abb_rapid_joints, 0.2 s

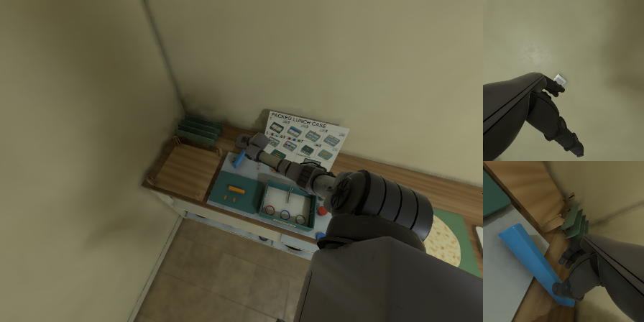R joints 3 32 63 22 -29 -17, 455 -606 89, 3 -37 -93, 100 6 1, 38, tips 15 21 124, 23 73 125, 5 73 125, -11 40 66, -27 37 60. L joints -32 7 139 153 41 -159, 386 238 296, 52 30 -80, -83 -7 -56, 96, tips 15 12 123, 26 -105 124, 5 -106 125, -16 -106 122, -40 -102 103. Torso joints 795. Base. Camera 191 -60 953, 23 -45 -86, -89 -46 0
T_ROB_R: MoveAbsJ [3.3,31.9,63.4,22.2,-28.9,-17.1], vmax, fine, tool0;
T_ROB_R: g_MoveTo 37.6;
T_ROB_R: Set_thumb [14.8,20.6,124.1];
T_ROB_R: Set_index [22.8,73.1,125.4];
T_ROB_R: Set_middle [5.0,73.3,125.0];
T_ROB_R: Set_ring [-11.3,40.1,65.9];
T_ROB_R: Set_little [-27.0,37.3,59.8];
T_ROB_L: MoveAbsJ [-31.5,7.4,138.6,152.6,41.1,-158.6], vmax, fine, tool0;
T_ROB_L: g_MoveTo 96.0;
T_ROB_L: Set_thumb [15.0,12.0,123.1];
T_ROB_L: Set_index [25.9,-105.4,124.4];
T_ROB_L: Set_middle [5.0,-106.2,125.3];
T_ROB_L: Set_ring [-16.1,-106.3,121.7];
T_ROB_L: Set_little [-39.7,-102.0,103.2];
Set_torso [795.2];
Set_base [0.0,0.0,0.0];

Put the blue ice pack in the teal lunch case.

T_ROB_R: MoveAbsJ [5.9,30.3,57.5,23.4,-25.6,-20.7], vmax, fine, tool0;
T_ROB_R: g_MoveTo 37.8;
T_ROB_R: Set_thumb [14.7,20.4,124.1];
T_ROB_R: Set_index [22.6,73.0,125.5];
T_ROB_R: Set_middle [5.0,73.5,125.1];
T_ROB_R: Set_ring [-11.3,40.1,66.0];
T_ROB_R: Set_little [-26.9,38.1,59.3];
